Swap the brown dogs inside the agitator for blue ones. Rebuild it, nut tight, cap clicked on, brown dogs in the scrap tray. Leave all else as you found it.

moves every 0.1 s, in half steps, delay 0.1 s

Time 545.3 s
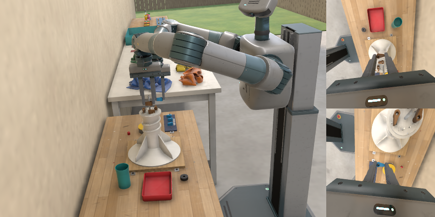C524 R481654632501600500400501497031e502582712 L474643570500600500400500495031e517566495

R465442404500498502500 L517612397
R462468398 L516612399
R460488395e473492389 L516612399
R466506410 L516612399
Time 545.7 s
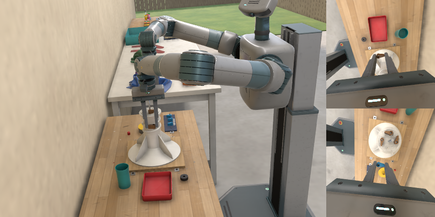C524 R474645615500600501400500496031e497578694 L476662552500600501400500495031e523578481

R478526438 L514610399e537564441
R488532468 L516610399e540562443
R495524489 L516610401e540560449
L515608405
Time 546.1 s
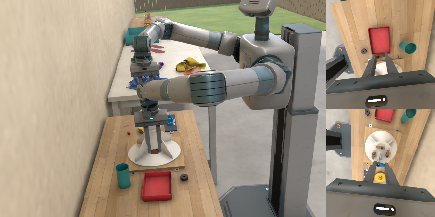C524 R470648604500600501400500496031e494580686 L478681534500600501400500495031e530589470

L515600409
L513586423
R502500502 L511568439
L508546461
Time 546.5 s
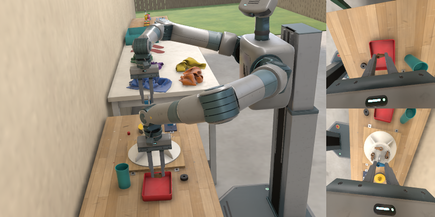C524 R470649604500600500400500496031e494581686 L480699519501600501400501495031e536598463

L503524480
hold
hold
hold
